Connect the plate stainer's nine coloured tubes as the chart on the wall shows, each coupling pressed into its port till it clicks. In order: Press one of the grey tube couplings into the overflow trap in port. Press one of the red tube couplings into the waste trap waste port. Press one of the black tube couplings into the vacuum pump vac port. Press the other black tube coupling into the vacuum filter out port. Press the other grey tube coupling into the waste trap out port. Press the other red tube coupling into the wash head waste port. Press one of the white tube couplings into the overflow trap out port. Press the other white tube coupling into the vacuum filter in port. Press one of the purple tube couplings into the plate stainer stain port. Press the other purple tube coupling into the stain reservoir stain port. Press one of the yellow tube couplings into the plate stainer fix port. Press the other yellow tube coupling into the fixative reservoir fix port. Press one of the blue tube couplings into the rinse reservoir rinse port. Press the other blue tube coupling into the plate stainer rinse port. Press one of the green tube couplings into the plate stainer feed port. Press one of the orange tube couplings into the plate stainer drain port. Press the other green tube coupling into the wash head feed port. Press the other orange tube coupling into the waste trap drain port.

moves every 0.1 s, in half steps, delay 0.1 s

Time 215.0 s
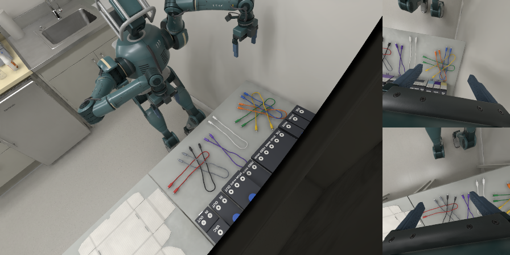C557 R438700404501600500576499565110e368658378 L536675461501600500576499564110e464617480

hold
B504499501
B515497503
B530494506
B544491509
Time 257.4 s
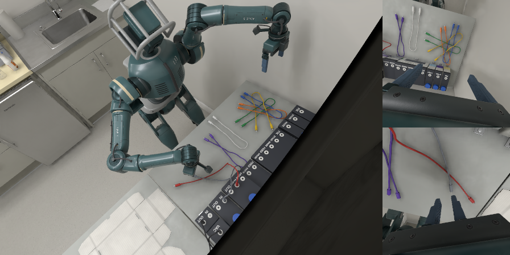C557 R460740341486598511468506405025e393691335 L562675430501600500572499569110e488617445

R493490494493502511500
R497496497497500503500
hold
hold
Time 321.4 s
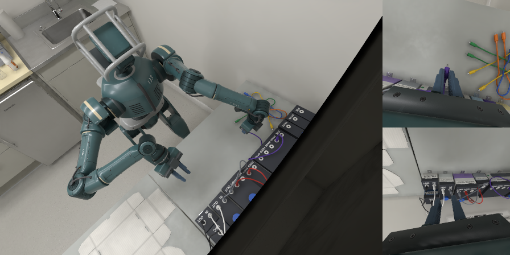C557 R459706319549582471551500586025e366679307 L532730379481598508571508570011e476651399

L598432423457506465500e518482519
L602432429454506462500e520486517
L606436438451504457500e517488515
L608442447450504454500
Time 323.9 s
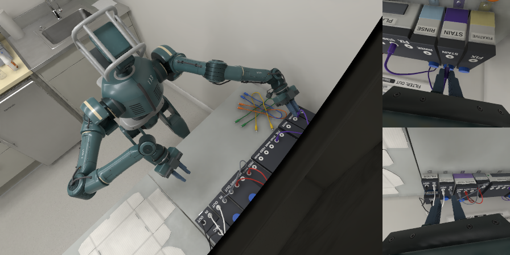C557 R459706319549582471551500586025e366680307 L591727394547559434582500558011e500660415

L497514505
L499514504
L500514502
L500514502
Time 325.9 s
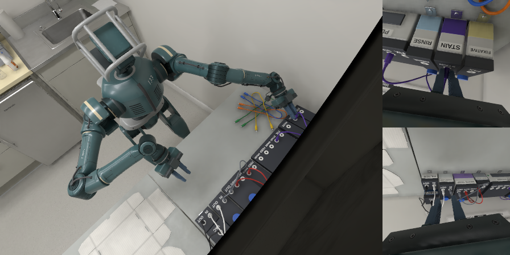C557 R460706319549582471551500586025e366680307 L590734395546559434582501557011e502664416

L500498502500500500508
hold
L496502507
L488478516
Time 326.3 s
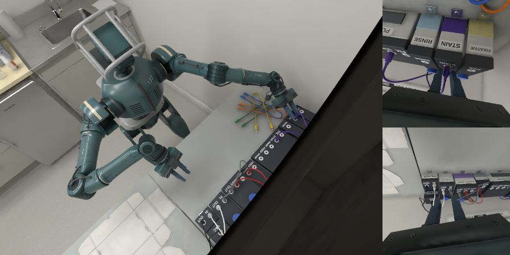C557 R459706319549582471551500586025e366680307 L590733395546559434582501557019e502664416

L478454530501502496500
L463438557514508485500
L451434580529516474506
L447444590541524467500
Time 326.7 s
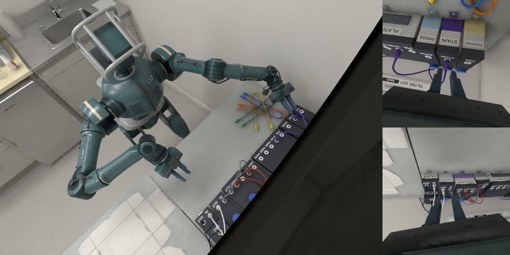C557 R460706319549582471551500586025e366680307 L584723404548560436584491554019e496653413

L451462589546530464500
L456480584550532463500
L458490578552534466500
L459498572553534468500
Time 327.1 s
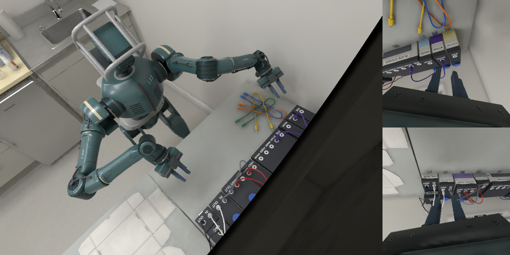C557 R459706319549582471551500586025e366680307 L574716422552567447585455527025e490651408

L464504569553534470500
L466512568552536472500
L469516566554538474500
L470520563553538476500
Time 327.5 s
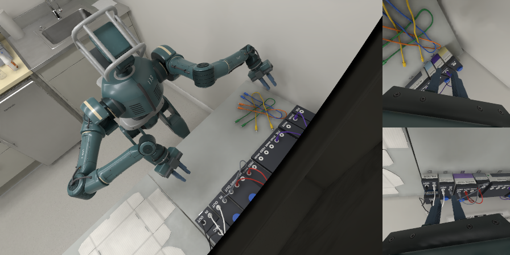C557 R459706319549582471551500586025e366680307 L566717436555573460575436485025e488658404

L472524561553538478500
L473528559554538483500
L475532560555538485500
L475538560555540485500
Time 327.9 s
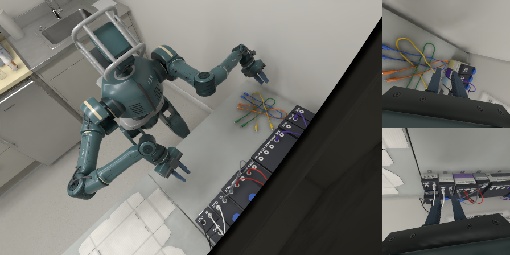C557 R459706319549582471551500586025e366680307 L560722449557578475556440442025e488669401

L477546558557542487500
L480554557558544492500e499576498
L481564553559544494500
L485580552557544496500
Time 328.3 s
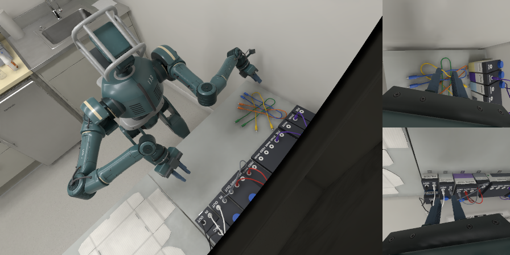C557 R459706319549582471551500586025e366679307 L556732461558581490529468410025e487685401

L491594545554540499500
L498588532537528499500
L502570515518514501500
L502540507
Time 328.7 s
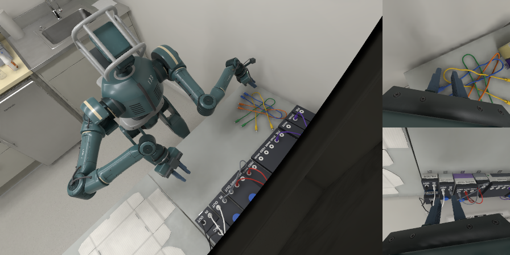C557 R459706319549582471551500586025e366680307 L554750469557582502505499400025e484704404

hold
hold
hold
hold
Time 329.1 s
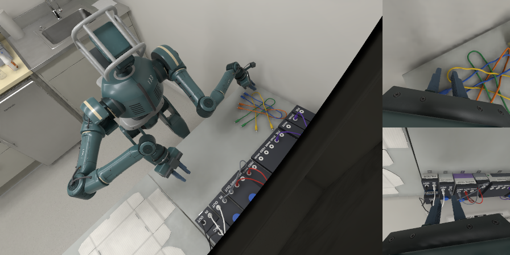C557 R459706319549582471551500586025e366680307 L554754469557582503505500400025e484705404

L508512494500512500497
L517524490500524500500e514516518
L519530488500530500497
L517528490500526500500
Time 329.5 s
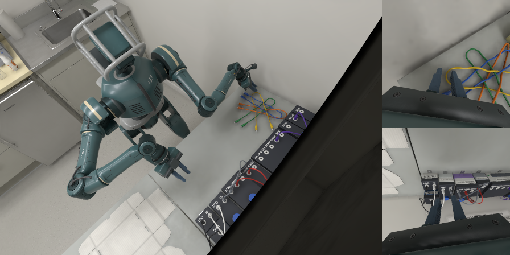C557 R460706319549582471551500586025e366679307 L557758468557582495491500400019e486707407

L510528492500516500497
L505526497
L500518500
L500510500
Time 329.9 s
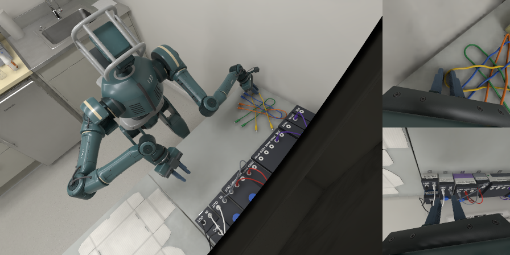C557 R459706319549582471551500586025e366679307 L558763467557582491484500401016e486711410

L500504500
hold
L500500500500502500497
hold
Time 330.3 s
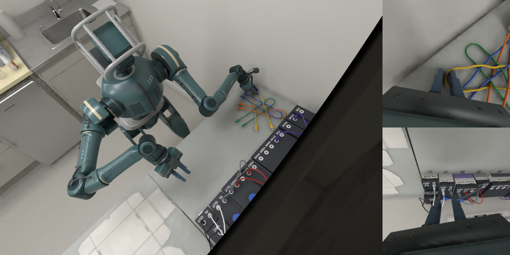C557 R459706319549582471551500586025e366679307 L558763467557582491484500401016e486711410

hold
L500500500500500500497
hold
L500500500500500500497
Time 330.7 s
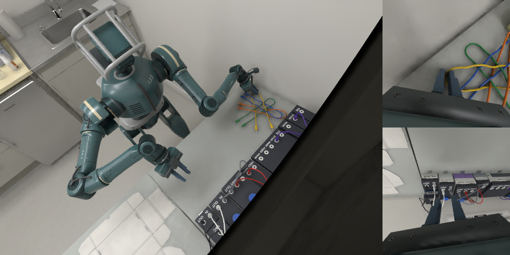C557 R459706319549582471551500586025e366679307 L558763467557582490483500401010e486711410

hold
L500500500500500500497
hold
hold
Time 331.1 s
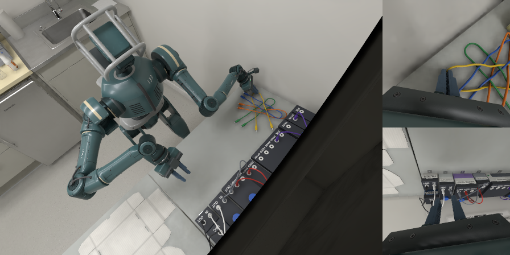C557 R459706319549582471551500586025e366679307 L558763467557582490483500401003e486711410

hold
L500478492
L501454482498498500507
L501426465494498499500
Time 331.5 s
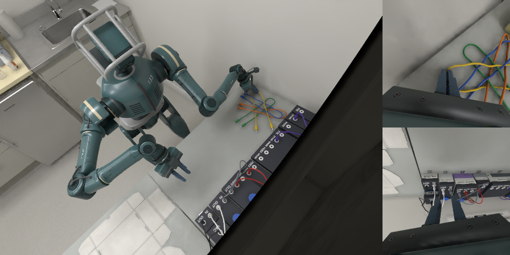C557 R459706319549582471551500586025e366679307 L558759465557582490484500401004e486709408

L498410450490500500507e496438466
L490406434484502498500e487430462
L482412423478502499500
L477420418476504498500
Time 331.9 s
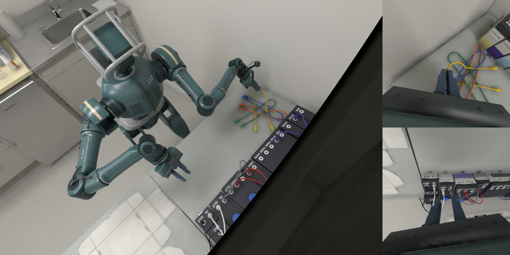C557 R459706319549582471551500586025e366679307 L557740452558579482483489402004e483696400

L476426422474504498500
L479434435476504498500
L487436453476502498500
L498420467470502497500
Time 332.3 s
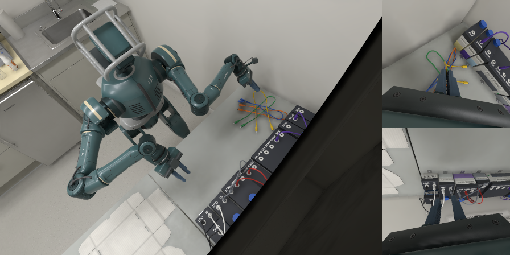C557 R459706319549582471551500586025e366679307 L553725439559574467481473406004e478685395

Re500502500 L505398472462504497500e528424511
L507382479460504496500e532410518
L510380486462504497500e528384528
L511380490464504497500e515358537
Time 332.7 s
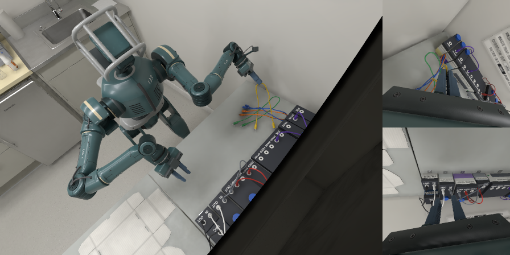C557 R459706319549582471551500586025e366680307 L554702434560560447477449417004e483667399

L510380492466504496500e500352548
L508380494470504497500e487368550
L509380496474504498500e480390548
L509380498478502497500e479418542
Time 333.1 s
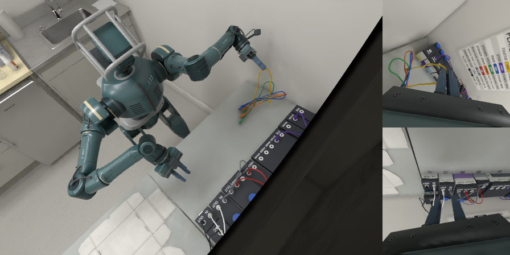C557 R459706319549582471551500586025e366680307 L556677433559546434474433431004e481639409

L508384502480502497500
L506404501486500499500
L505432503
L504464501498500500500
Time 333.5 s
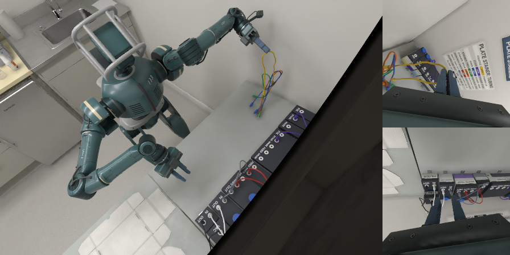C557 R459706319549582471551500586025e366680307 L557657433559538429473427438004e478630414

L502488500
hold
hold
hold
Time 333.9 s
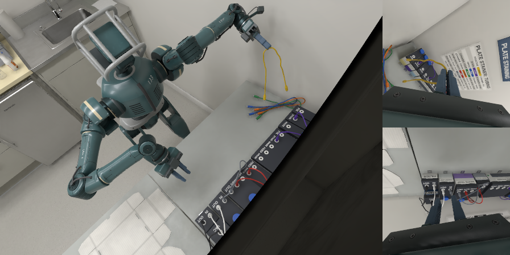C557 R459706319549582471551500586025e366680307 L557656434559538429473427438004e478629414

hold
hold
hold
hold
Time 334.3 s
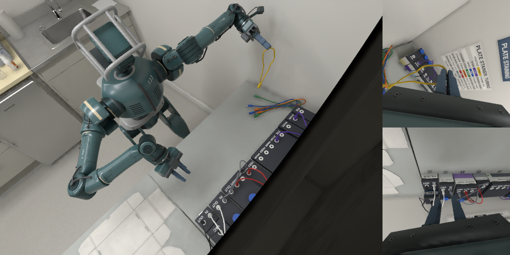C557 R459706319549582471551500586025e366680307 L557656434559538429473427438004e478629414

hold
hold
hold
hold
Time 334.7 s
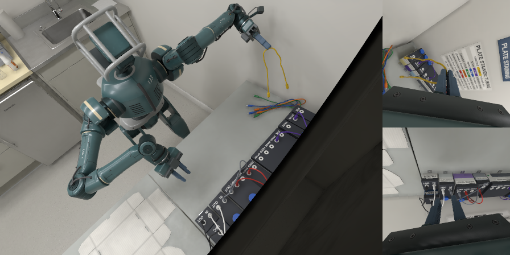C557 R459706319549582471551500586025e366680307 L557656434559538429473427438004e478629414

hold
hold
hold
hold
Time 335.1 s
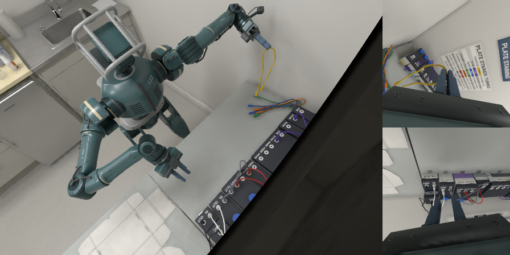C557 R459706319549582471551500586025e366680307 L557656434559538429473427438004e478629414

hold
hold
hold
hold
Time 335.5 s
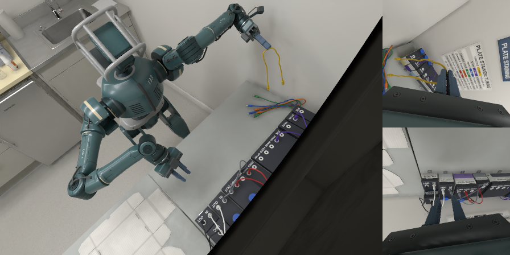C557 R459706319549582471551500586025e366680307 L557656434559538429473427438004e478629414

hold
hold
hold
hold
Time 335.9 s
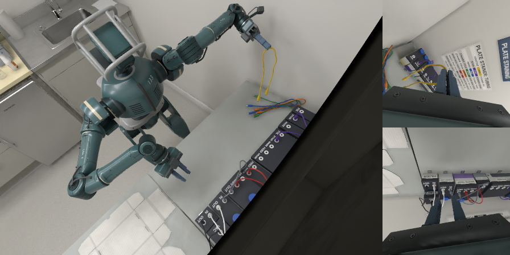C557 R459706319549582471551500586025e366680307 L557656434559538429473427438004e478629414

hold
hold
hold
hold
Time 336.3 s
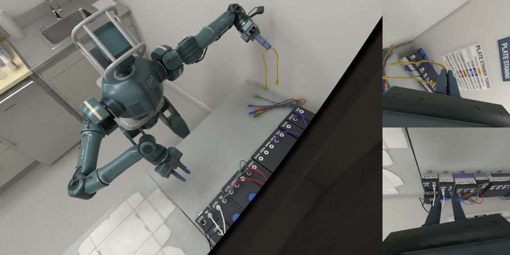C557 R459706319549582471551500586025e366680307 L557656434559538429473427438004e478629414

hold
hold
hold
hold
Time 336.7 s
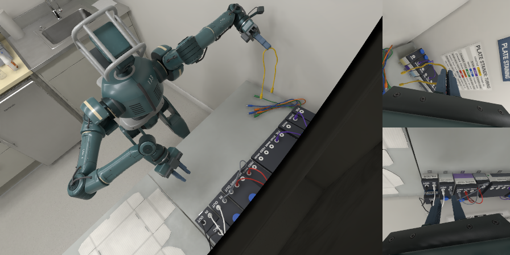C557 R459706319549582471551500586025e366680307 L557656434559538429473427438004e478629414

hold
hold
hold
hold
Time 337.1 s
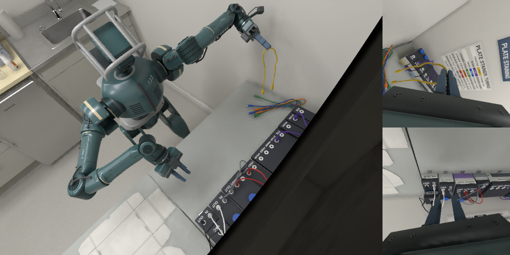C557 R459706319549582471551500586025e366680307 L557656434559538429473427438004e478629414

hold
hold
hold
hold
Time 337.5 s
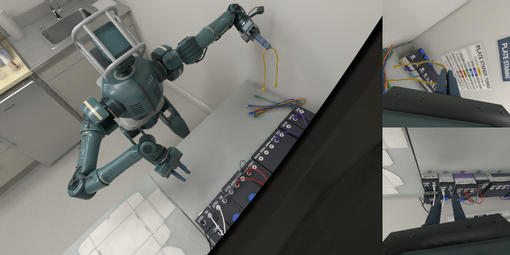C557 R459706319549582471551500586025e366680307 L557656434559538429473427438004e478629414

hold
hold
hold
hold
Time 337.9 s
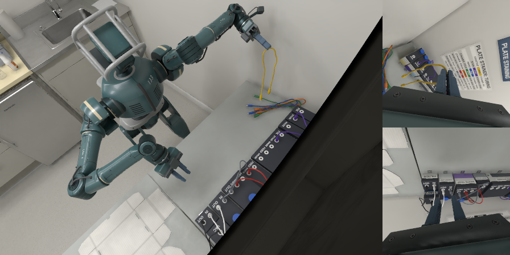C557 R459706319549582471551500586025e366680307 L557656434559538429473427438004e478629414

hold
hold
hold
hold
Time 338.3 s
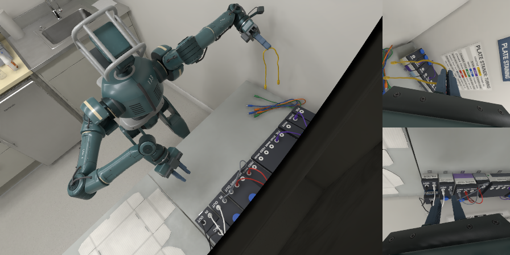C557 R459706319549582471551500586025e366680307 L557656434559538429473427438004e478629414

hold
hold
hold
hold
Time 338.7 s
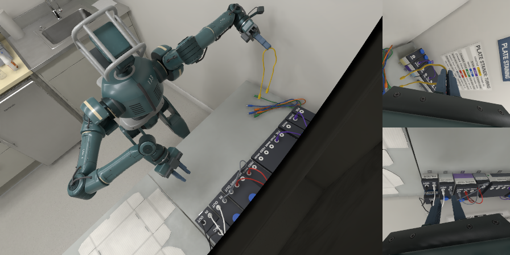C557 R459706319549582471551500586025e366680307 L557656434559538429473427438004e478629414

hold
hold
hold
hold
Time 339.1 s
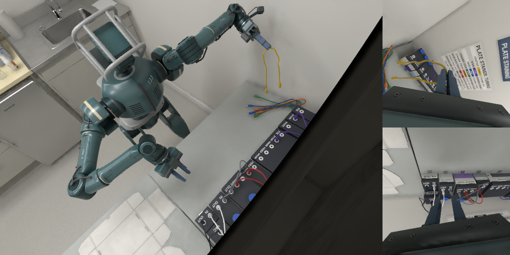C557 R459706319549582471551500586025e366680307 L557656434559538429473427438004e478629414

hold
hold
hold
hold
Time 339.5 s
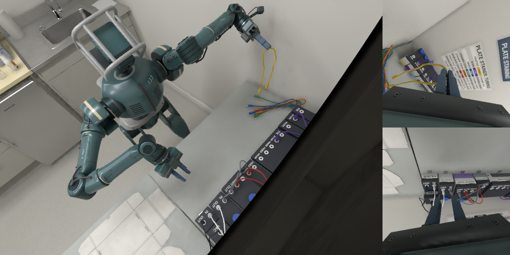C557 R459706319549582471551500586025e366680307 L557656434559538429473427438004e478629414

hold
hold
hold
hold
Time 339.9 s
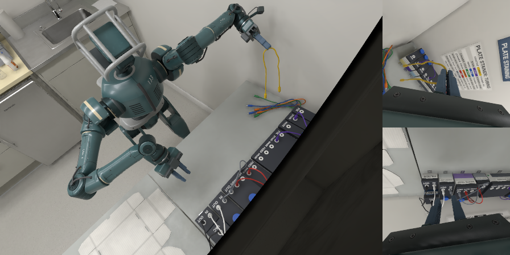C557 R459706319549582471551500586025e366680307 L557656434559538429473427438004e478629414

hold
hold
hold
hold
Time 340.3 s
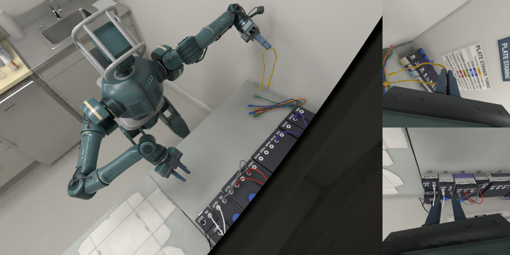C557 R459706319549582471551500586025e366680307 L557656434559538429473427438004e478629414

hold
hold
hold
hold
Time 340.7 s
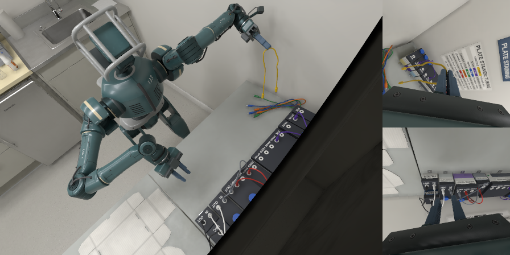C557 R459706319549582471551500586025e366680307 L557656434559538429473427438004e478629414

hold
hold
hold
hold
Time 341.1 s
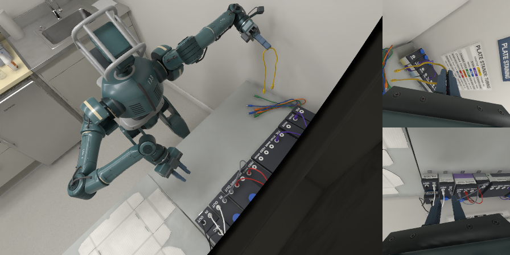C557 R459706319549582471551500586025e366680307 L557656434559538429473427438004e478629414

hold
hold
hold
hold
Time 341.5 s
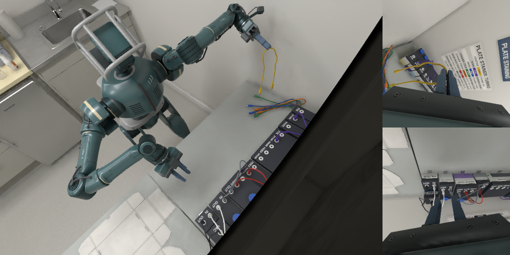C557 R459706319549582471551500586025e366680307 L557656434559538429473427438004e478629414

hold
hold
hold
hold
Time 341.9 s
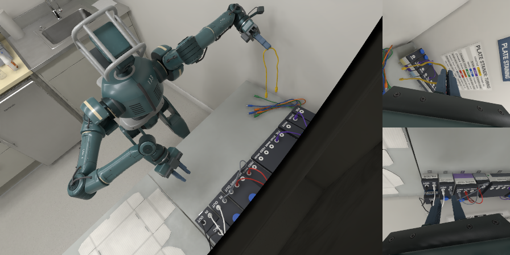C557 R459706319549582471551500586025e366680307 L557656434559538429473427438004e478629414

hold
hold
hold
hold
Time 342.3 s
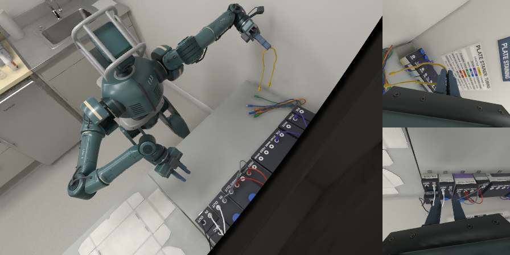C557 R459706319549582471551500586025e366680307 L557656434559538429473427438004e478629414

L481508501e485486502
L457520506500500502500e467472506
L430534507497500505500e451456516
L414546507497502512500e444450525
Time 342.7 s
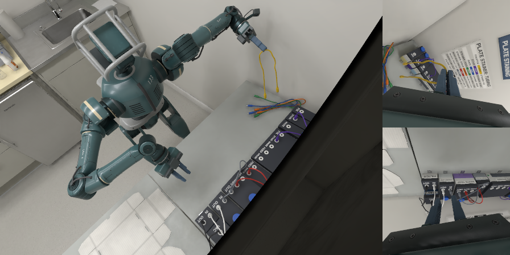C557 R459706319549582471551500586025e366680307 L550660434559538429474426439004e472624416

L406556503496508516500e451452531
L408562497495512519500e466460535
L413568493494518525500e482462545
L419574488494522533500e510474542
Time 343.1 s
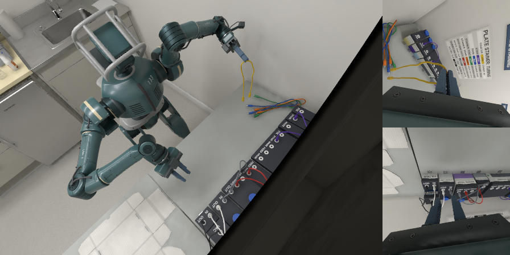C557 R459706319549582471551500586025e366680307 L531673434548542423480420443004e464615423

L436580484494526542500e544496530
L458584479497528547500e564506533
L498580468500524548500e569516530
L529572458503518544500e568532509
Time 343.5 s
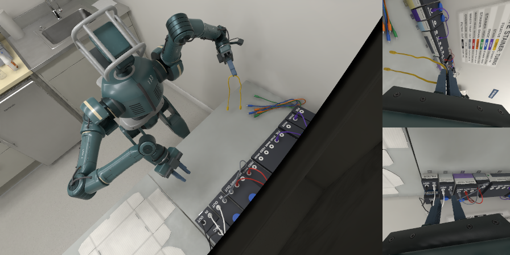C557 R459706319549582471551500586025e366680307 L522689429518550415496415448004e475615430

L552562447505508538500e557546486
L564554442508498533500e546548474
L568552441509488529500e534554461
L568556441510480527500e529556458
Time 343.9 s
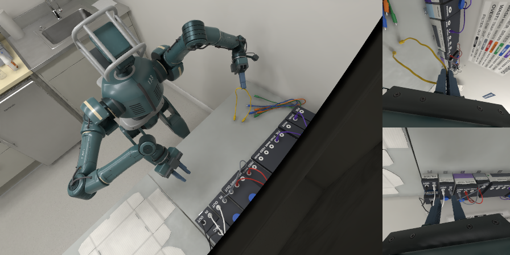C557 R459706319549582471551500586025e366680307 L534702418503557418517419444004e486625425

L564566444510472525500
L561572447511466523500
L555580452511460521500
L552586457509456521500
